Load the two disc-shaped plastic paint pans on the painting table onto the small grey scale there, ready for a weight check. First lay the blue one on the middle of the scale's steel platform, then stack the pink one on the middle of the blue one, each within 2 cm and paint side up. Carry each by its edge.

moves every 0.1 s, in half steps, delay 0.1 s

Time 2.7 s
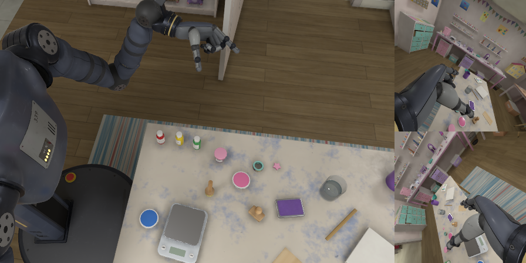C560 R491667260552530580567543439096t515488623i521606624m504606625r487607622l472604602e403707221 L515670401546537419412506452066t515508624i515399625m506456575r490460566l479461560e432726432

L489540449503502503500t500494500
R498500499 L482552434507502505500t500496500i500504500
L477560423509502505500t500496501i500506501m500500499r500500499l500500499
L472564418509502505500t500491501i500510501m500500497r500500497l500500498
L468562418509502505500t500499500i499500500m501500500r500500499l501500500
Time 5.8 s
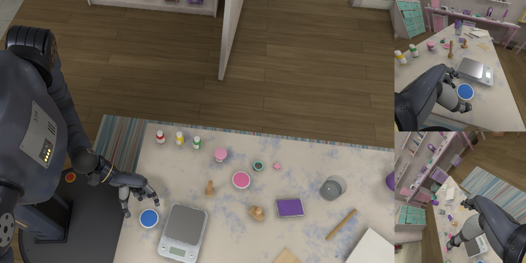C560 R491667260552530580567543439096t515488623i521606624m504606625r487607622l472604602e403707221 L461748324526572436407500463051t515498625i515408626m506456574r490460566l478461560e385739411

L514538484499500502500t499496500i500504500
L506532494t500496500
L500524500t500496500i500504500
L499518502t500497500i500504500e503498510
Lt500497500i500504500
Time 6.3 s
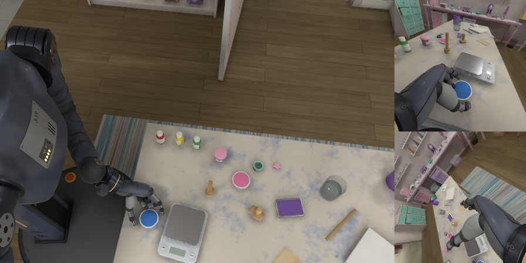C560 R491667260552530580567543439096t515488623i521606624m504606625r487607622l472604602e403707221 L464757321525572436407499463044t515494625i515413626m506456574r490460566l478461560e386739410

Lt500497500i500504500
Li500504500
Lt499496500i500505500
hold
Li500505500
Lt499496500
hold
Li499505500
Lt499499500i500502500
Lt499493499i500508499m500500498r500500498l501500498
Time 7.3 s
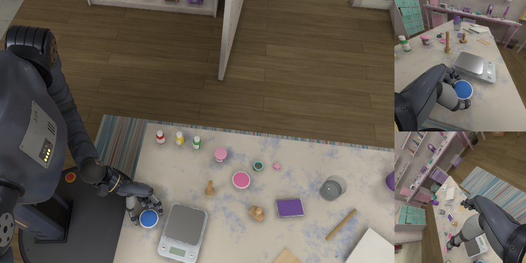C560 R491667260552530580567543439096t515488623i521606624m504606625r487607622l472604602e403707221 L464757321526572435407500463037t516489625i516419626m506456574r490460566l479461559e386739410

Lt499487499i500513499m500500497r500500497
L498504499t499486498i500514498m500500497r500500497l501500497
Lt500485498i501516498m500500497r500500497
Li501516498m500500497r500500497l501500497
Lm500500497r500500497
L500496500m500500497r500500497l500500498
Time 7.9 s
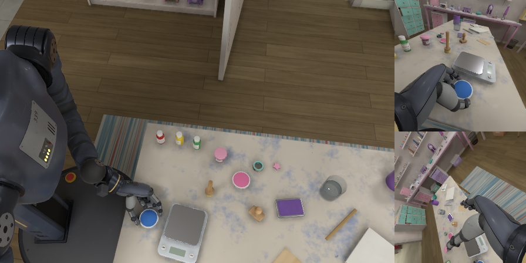C560 R491667260552530580567543439096t515488623i521606624m504606625r487607622l472604602e403707221 L464757321526572435407500463035t516488624i516419625m506456569r490460561l479461555e386739410

L503486499m500500497r500499497l500500498
L510466497500502500500
L520450497500504500500m500500497r500499498l500499498
L543442492500506500500
L564446487500508500500e577506477
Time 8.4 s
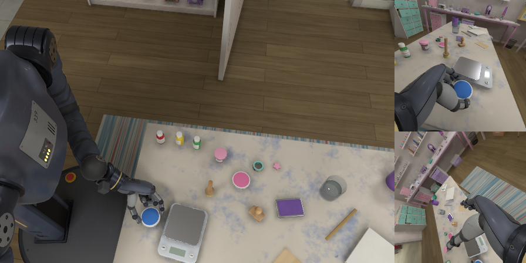C560 R491667260552530580567543439096t515488623i521606624m504606625r487607622l472604602e403707221 L468748320524572435406500465035t516488624i515420625m506456564r490459558l479460552e392740407

L582464485500510500500t501485499m500499498r500499499l500499499e590502480
L589484483500510500500e586496485
L579500486500508500500e570494489
L564510489r499499499l500499499e551494493
L543514494500502500500
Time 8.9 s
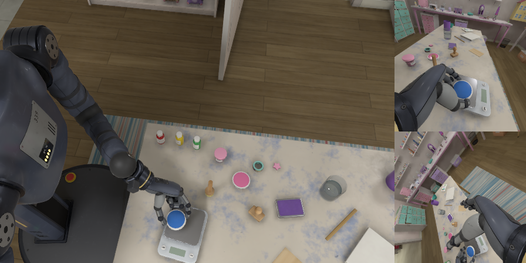C560 R491667260552531580567543439096t515488623i521606624m504606625r487607622l472604602e403707221 L489744316519572434404499472036t516488624i515420625m506455563r490458556l478459551e412739403

L525510496
L511506500
hold
hold
hold
L498504499
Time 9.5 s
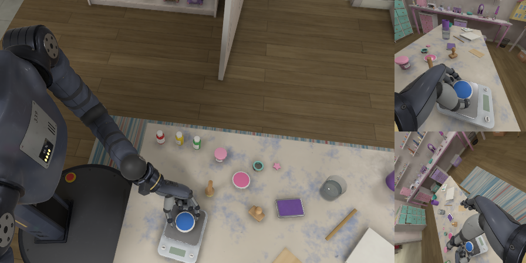C560 R491667260552530580567543439096t515488623i521606624m504606625r487607622l472604602e403707221 L492746315519572434404500473036t516488624i515420625m506455563r490458556l478458551e414738403

L498510499
L500516500
L500518500
L500514500
L499510502t501489499i501512499
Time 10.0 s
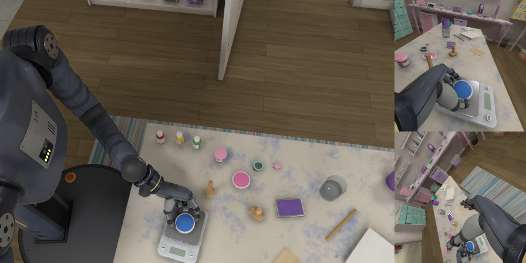C560 R491667260552530580567543439096t515488623i521606624m504606625r487607622l472604602e403707221 L492750315518572434404499473036t516488624i515420625m506455563r490458556l478458551e413739403

L500506500t500496500i500504500
Lt500501500i500499500
L500500500t500502500i500498500
Lt500503500i500497500
Lt500504500i500496500
Lt500509500i500491500m500501505r500500503l501502504
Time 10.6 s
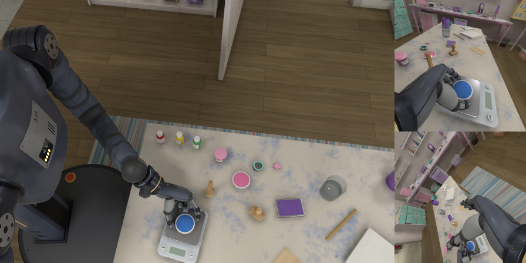C560 R491667260552530580567543439096t515488623i521606624m504606625r487607622l472604602e403707221 L492750315519572434404500473041t515491625i515416626m506455563r490458556l478458551e413739403

Lt500507500m500501506r500501504l500501503
Lm500500506r500502507l501502506
Lt500503500i500497500m500500506r500500504l500501503
L500496500m500500505r500500504l500500503
L500488500i500498500m500501504r500500502l500500502
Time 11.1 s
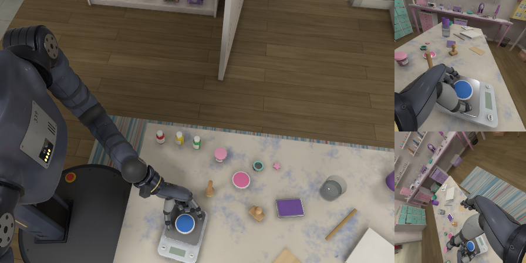C560 R491667260552530580567543439096t515488623i521606624m504606625r487607622l472604602e403707221 L492750315519572434404500473054t515500625i515407626m506456572r490459563l478460557e413739403

L501470503m500500502r500500502
L505454504500502500500r500500502
L516436514l501500501e538490507
L528422527500504500500r500501501e570480530
L544422544e593466553
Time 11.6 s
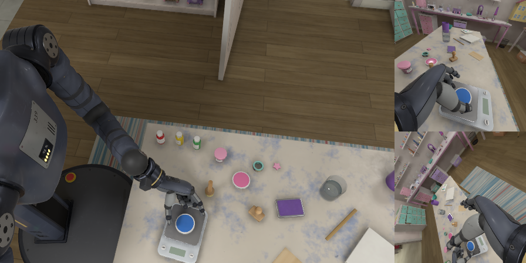C560 R491667260552530580567543439096t515488623i521606624m504606625r487607622l472604602e403707221 L495737318518572433403500474054t515500625i515406626m506456574r490459566l479460559e421737405

L556430557502506501500e595456566
L567446567502506501500e569460557
L573462573502506501500e544468550
L578480577502506501500
L579492580502506501500
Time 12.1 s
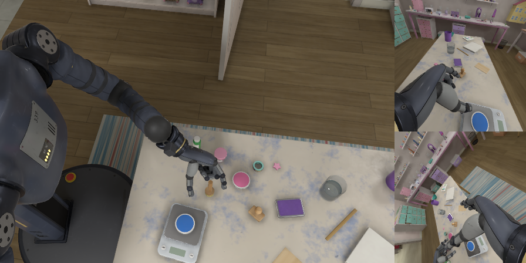C560 R491667260552530580567543439096t515488623i521606624m504606625r487607622l472604602e403707221 L513724336514574434402500479054t515500625i515406626m506456574r490460566l479460559e438727420

L579510580503506499500
L576524577503506499500
L568544570502506501500
L559562560502506501500
L541574540
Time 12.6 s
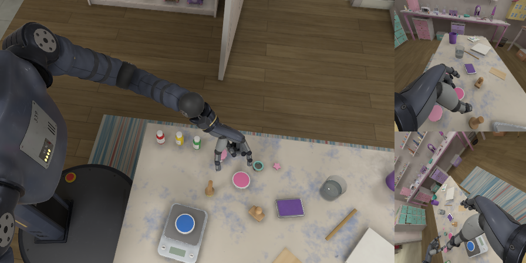C560 R491667260552530580567543439096t515488623i521606624m504606625r487607622l472604602e403707221 L532733355509575434401500485054t515500625i515406626m506456574r490460566l479460559e442720431

L520576520503502499500
L502560505
L497536497500502500500
L497518497
hold
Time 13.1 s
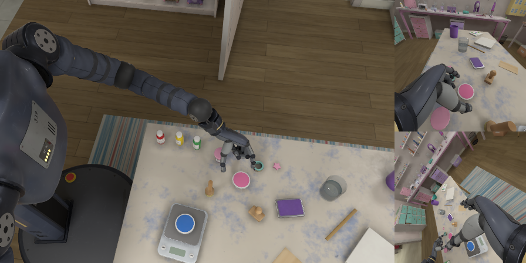C560 R491667260552530580567543439096t515488623i521606624m504606625r487607622l472604602e403707221 L534746357508575435401500487054t515500625i515406626m506456574r490460566l479460559e439722431

hold
hold
hold
L502504494
L506510489
L511516481
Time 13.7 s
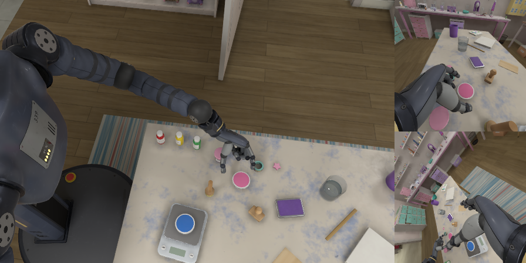C560 R491667260552530580567543439096t515488623i521606624m504606625r487607622l472604602e403707221 L535747356508575435401500487054t515500625i515406626m506456574r490460566l479460559e440722430

L515524476
L512532479
L507536486t500497500i500503500
L504530495501498498500t500496500i500504500
L501522498i500504500
